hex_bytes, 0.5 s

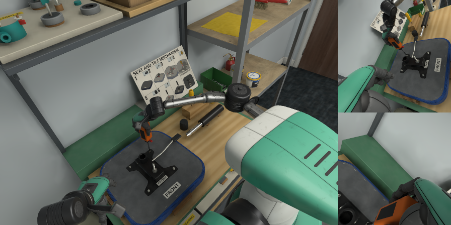R -181 767 677, 2 100 0, -82 1 57, 35, tips 14 18 124, 23 68 125, 5 68 125, -11 69 122, -28 86 110. L -222 609 271, 0 100 1, -2 1 -100, 96, tips 15 12 123, 21 -106 124, 4 -106 125, -13 -107 122, -28 -104 102. Base. Camera 1027, -5 69 72, 100 8 0

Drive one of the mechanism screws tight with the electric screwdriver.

80E800811800800800CAA811800800800800800800800800800800800800800800800800800800800800000800800800800800800800800800800800800800800800800800800
